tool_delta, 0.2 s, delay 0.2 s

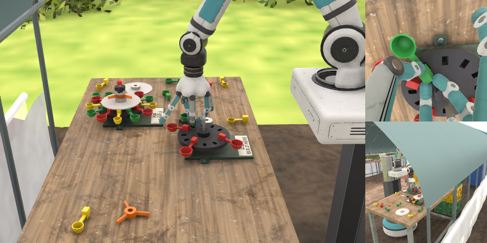R 30 639 1271, 0 100 0, 52 0 -85, 18, tips 0 -16 146, 89 -29 145, 10 14 147, -11 14 147, -97 -32 142. Base. Camera 722, 0 46 89, 100 1 0

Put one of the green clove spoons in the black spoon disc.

R500501513500500499485t500508495i500500500m494493496r506494496l496499498
